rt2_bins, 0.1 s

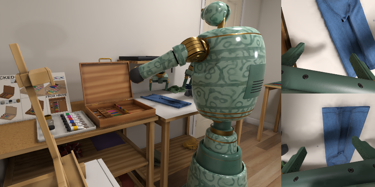R 370 -106 154, 28 8 -96, -29 96 0, 110. L 462 112 134, 37 -20 -91, -48 -88 0, 110. Base. Camera -511 951 397, 80 -56 -23, -57 -82 0

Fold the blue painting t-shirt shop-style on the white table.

0 129 126 130 128 127 130 0 122 131 130 130 131 126 0 128 128 128
